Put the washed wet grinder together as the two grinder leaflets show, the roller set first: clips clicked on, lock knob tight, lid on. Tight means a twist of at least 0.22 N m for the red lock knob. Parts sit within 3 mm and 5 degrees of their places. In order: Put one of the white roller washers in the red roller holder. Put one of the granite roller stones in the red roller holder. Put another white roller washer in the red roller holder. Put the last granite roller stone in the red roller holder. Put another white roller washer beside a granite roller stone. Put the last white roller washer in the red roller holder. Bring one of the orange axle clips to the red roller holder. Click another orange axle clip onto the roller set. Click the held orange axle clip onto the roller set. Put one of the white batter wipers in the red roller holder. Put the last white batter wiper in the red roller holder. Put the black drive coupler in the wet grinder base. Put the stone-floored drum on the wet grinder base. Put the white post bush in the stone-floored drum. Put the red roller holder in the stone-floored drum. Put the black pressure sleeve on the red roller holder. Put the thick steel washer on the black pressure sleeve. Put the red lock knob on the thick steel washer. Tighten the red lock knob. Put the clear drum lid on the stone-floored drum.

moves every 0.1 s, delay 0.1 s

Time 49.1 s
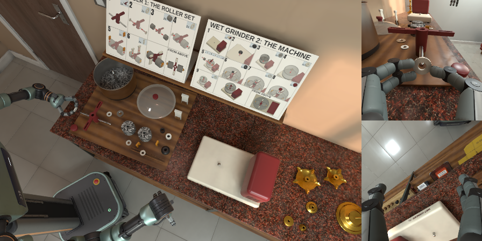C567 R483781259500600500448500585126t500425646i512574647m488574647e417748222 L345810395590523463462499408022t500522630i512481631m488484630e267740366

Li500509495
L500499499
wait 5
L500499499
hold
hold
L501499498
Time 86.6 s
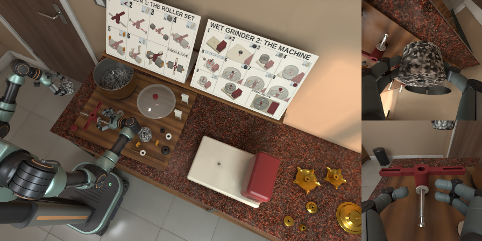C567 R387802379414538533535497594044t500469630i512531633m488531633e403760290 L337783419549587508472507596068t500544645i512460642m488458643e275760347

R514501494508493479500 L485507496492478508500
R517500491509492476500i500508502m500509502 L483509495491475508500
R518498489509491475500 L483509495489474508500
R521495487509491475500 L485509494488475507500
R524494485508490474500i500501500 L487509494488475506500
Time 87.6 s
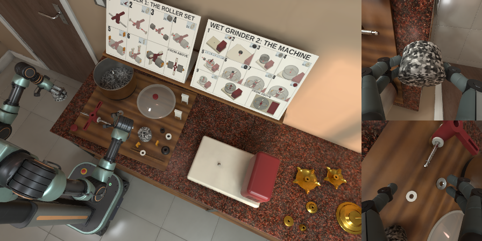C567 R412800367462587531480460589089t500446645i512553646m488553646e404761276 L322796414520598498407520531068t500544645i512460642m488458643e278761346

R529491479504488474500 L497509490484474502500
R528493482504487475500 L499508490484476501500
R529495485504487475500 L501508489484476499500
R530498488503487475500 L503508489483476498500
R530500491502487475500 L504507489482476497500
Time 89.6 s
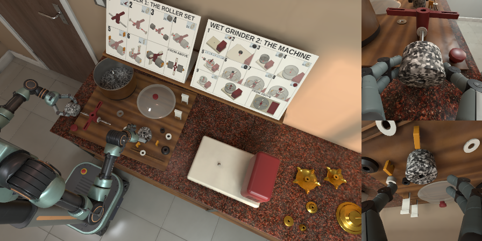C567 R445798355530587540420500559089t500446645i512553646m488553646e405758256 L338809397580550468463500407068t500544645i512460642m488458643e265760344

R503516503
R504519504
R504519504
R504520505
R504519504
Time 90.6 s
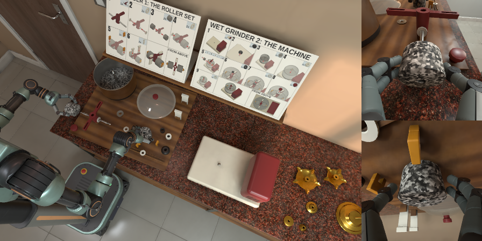C567 R448814359530587540420500559089t500446645i512553646m488553646e401760261 L338809398580550468463500407068t500544645i512460642m488458643e265760344

Rt500505500i500495500m500494500
hold
Ri500495500m500494500
Rt500502500i500495500m500494499
Ri500495499m500494498
Rt500502500i500495497m500493493
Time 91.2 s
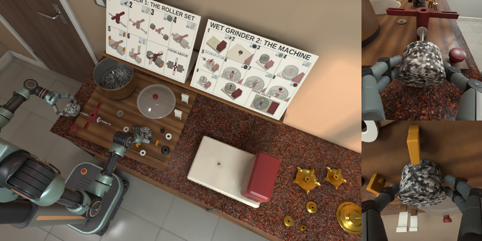C567 R448814359530587540420500559078t500451645i512547646m488546646e401760261 L338809398580550468463500407068t500544645i512460642m488458643e265760344

Rt500503500i500494493m500499500
Rt500504499i500499500
Rt500501500i500499501m500499502
Rt500511500i500490500m500488497
Rt500524497i500479496m500479494
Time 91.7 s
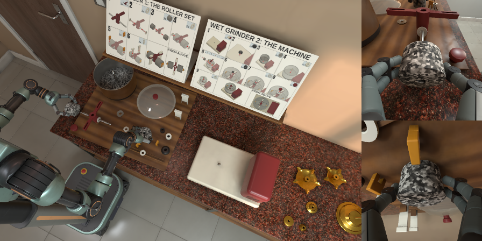C567 R448814359530587540420500559073t500453645i512543644m488543645e401760261 L338809398580550468463500407068t500544645i512460642m488458643e265760344

Rt500534493i500473494m500474493
hold
Rt500535492i500475492m500476491
hold
hold
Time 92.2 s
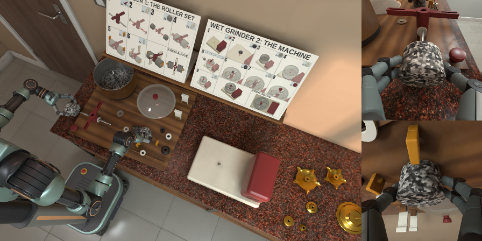C567 R448814359530587540420500559068t500455645i512540643m488540643e401761262 L338809398580550468463500407068t500544645i512460642m488458643e265760344

R498488496
R497478495500501501500
R499473498499507505500
R499473499496514510500
R498477502495517514500m500477494
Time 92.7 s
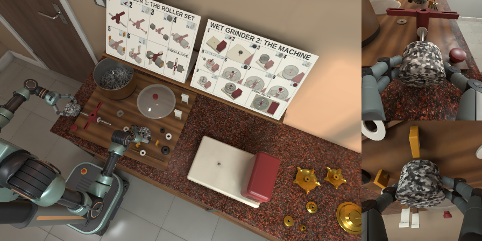C567 R448808358528588538422498563068t500455645i512540641m488539641e403760261 L338809397580550468462500407068t500544645i512460642m488458643e265760344

R496482505494519516500
R493486506493520517500 L499498500
R491488506493519517500
R489490506493519518500
R488492506493519518500
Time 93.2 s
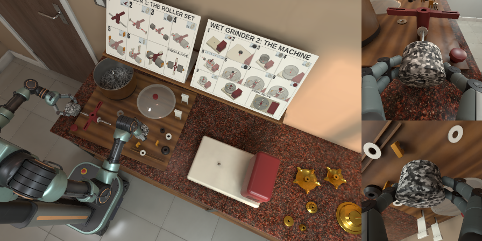C567 R445800360510598519452488587068t500455645i512540641m488539641e411760276 L338809398580550468463500407068t500544645i512460642m488458643e265760344

R488494506493518519500
R487496506494518520500
R487498506495518520500
R485500506495517520500
R483501506496515521500
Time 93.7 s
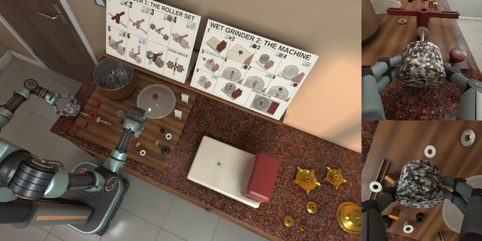C567 R437799364478597508489489599068t500455645i512540641m488539641e417756288 L338809398580550468463500407068t500544645i512460642m488458643e265760344

R482502507499515522500
R481504506501515522500
R479507505502514523500m500478495
R476510504503513523500
R474511503505511522500
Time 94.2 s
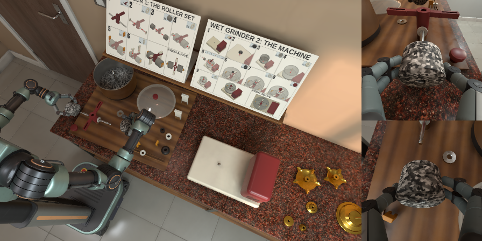C567 R426803368443580516521495598068t500455645i512540641m488540641e421755288 L338809398580550468463500407068t500544645i512460642m488458643e265760344

R474511500505508520500 Li500524496m500526494
R477509498504506518500
R481506497504504514500
R486504496503502510500
R492500497501501505500
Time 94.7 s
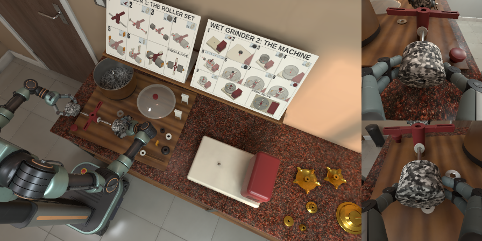C567 R413809369422554531537499593068t500455645i512540641m488540641e417757285 L338809398580550468463500407068t500544645i512459643m488458643e265760344

hold
hold
hold
L500498499
L501499498499500499500
L502500498499501498500
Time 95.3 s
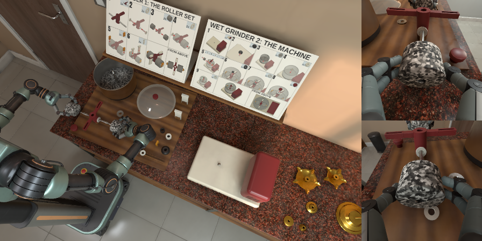C567 R411809369420550532538500593068t500455645i512540641m488540641e417757285 L339809398580550468463500407068t500544645i512459643m488458643e265760344

L503500498499501498500
L503500498
L502501498500500498500
Rt500534491m500478496 L502501498500500498500
L502500498499500498500
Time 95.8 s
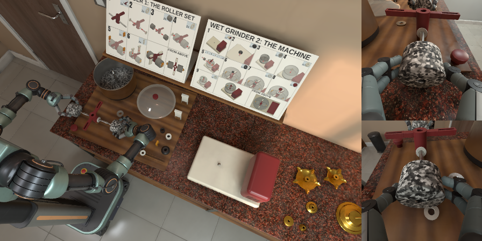C567 R411809369420550532537500593068t500455645i512540641m488540641e417757285 L340811397582547466462500408068t500544645i512459643m488458643e267760345

L503500498
L503499498500501499500
L503499498500501499500
L503498497
L504498497
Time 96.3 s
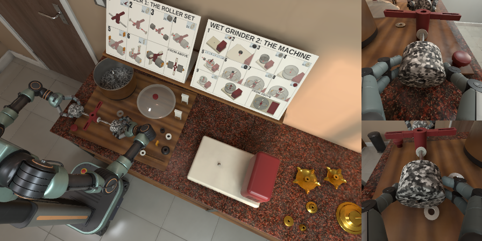C567 R411809369420550532537500593068t500455645i512540641m488540641e417757285 L343812396582545465461500408068t500544645i512459643m488458643e269760345

L504498497
L504498497
L504497497
L502497497
hold
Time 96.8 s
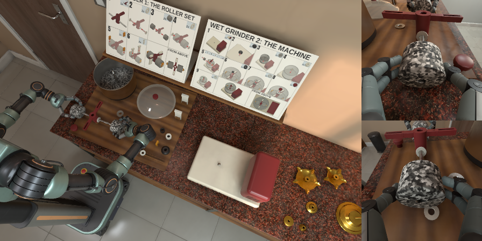C567 R411809369420550532537500593068t500455645i512540641m488540641e417757285 L345812395582545465461500408068t500544645i512459643m488458643e271761345

R499498499 L499498499
hold
hold
L506497496
L513497493
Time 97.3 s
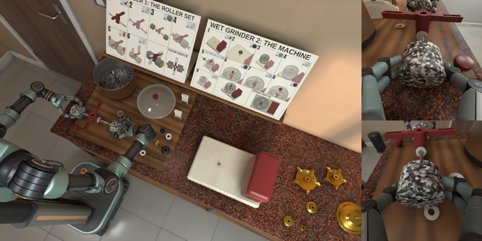C567 R411809369420550532537500593068t500455645i512540641m488540641e417757285 L346812395582545465461500408068t500544645i512459643m488458643e271761344

L516497492
L516497492
L517497492
L515498492
L515497492
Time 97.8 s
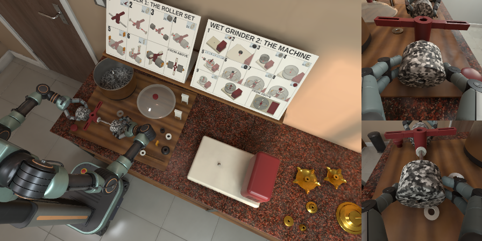C567 R411809369420550532537500593068t500455645i512540641m488540641e417757285 L354812392582545465461500408068t500544645i512459643m488458643e277762342

L513497493
L511497494
L507498496
Rm500477497 L503497498
L500497499
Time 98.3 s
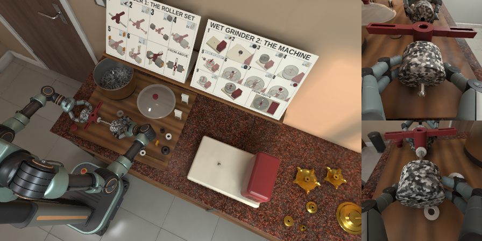C567 R411809369420550532537500593068t500455645i512540641m488540641e417757285 L362812389582545465461500408068t500544645i512459643m488458643e282762339

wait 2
L500498499t500483497i500513498m500513498
Lt500500501i500500501m500500501
Lt500501501i500499502m500499502
Lt500502501i500497504m500497504
Lt500503501i500496503m500497503
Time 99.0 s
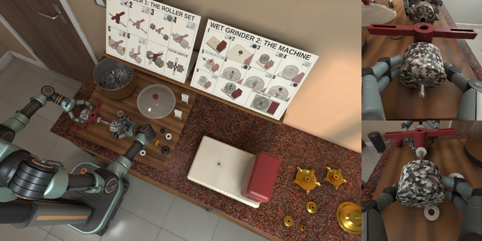C567 R411809369420550532537500593068t500455645i512540641m488540642e417757285 L362812389582545465461500408071t500546645i512459643m488457643e283762340

Lt500507501i500492502m500492502
Lt500506500i500493500
L498500499i500494500
hold
hold
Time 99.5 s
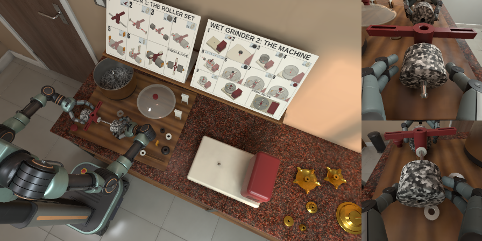C567 R411809369420550532537500593068t500455645i512540641m488540642e417757285 L362812389582545465461500408087t500553646i512450647m488448647e283762340

L496494500
L492484502
L488476504
L487472504
L487473504
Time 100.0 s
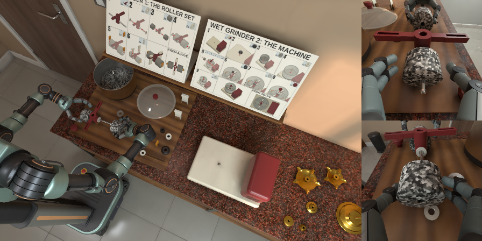C567 R411809369420550532537500593068t500455645i512540641m488540642e417757285 L359806390582545465461500408088t500553646i512448647m488448647e280762339

L489478503
L493486502
L497494500
hold
hold
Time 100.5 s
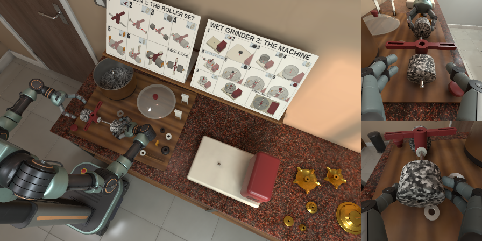C567 R411809369420550532537500593068t500455645i512540641m488540642e417757285 L355797391582545465461500408088t500553646i512448647m488448647e275762339

R502497501501498500500
R504497502501497500500
R503497502500498500500
hold
hold
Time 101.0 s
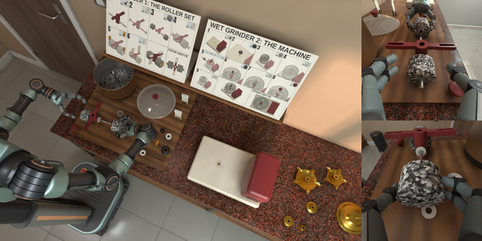C567 R412809369419550530535500594068t500455645i512540641m488540642e418756288 L355797391582545465461500408088t500553646i512448647m488448647e275762339

L499498499
hold
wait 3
R499497500
hold
hold
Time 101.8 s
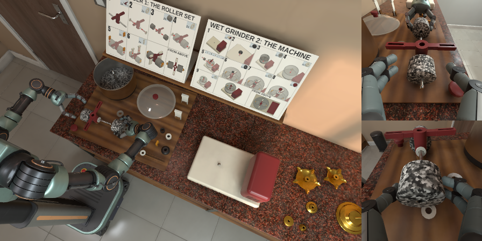C567 R412809370419550530535500594068t500455645i512540641m488540642e418756288 L355797391582545465461500408088t500553646i512448647m488448647e275762339

hold
R499498499
R497500500
R496501500
R496501501500499501500
R496501501
R496501501
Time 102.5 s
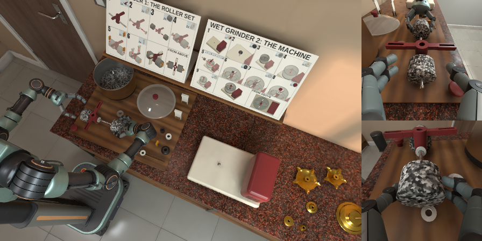C567 R411810370418550530534500594068t500455645i512540641m488540642e417756289 L355797391582545465461500408088t500553646i512448647m488448647e275762339

R496502500501500500500
R496502500
R496501500
R495500501
R495499502
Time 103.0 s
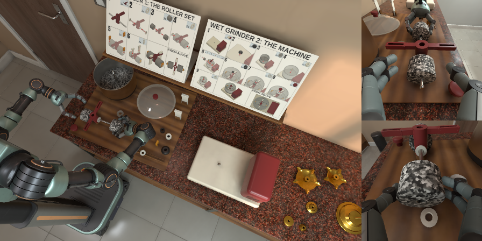C567 R409812371418549530534500594068t500455645i512540641m488540642e415756291 L355797391582545465461500408088t500553646i512448647m488448647e275762339

R495498501
R495497501
R495498501
R494498501
R494497501
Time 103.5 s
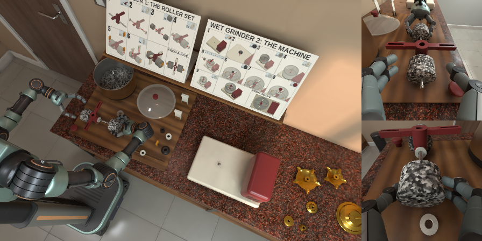C567 R406813372418549530534500594068t500455645i512540641m488540642e414757291 L355797391582545465461500408088t500553646i512448647m488448647e275762339

R496497500
hold
R500498499500499501500
hold
hold
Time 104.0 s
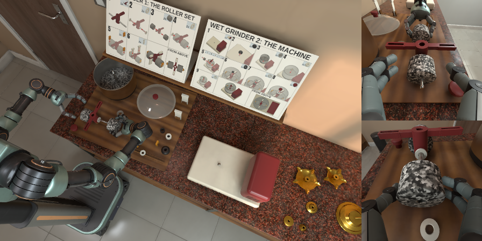C567 R405813372418549529533500594068t500455645i512540641m488540642e413757292 L355797391582545465461500408088t500553646i512448647m488448647e275762339

R499497499
R495497501
R489497503
R484497505
R482498506
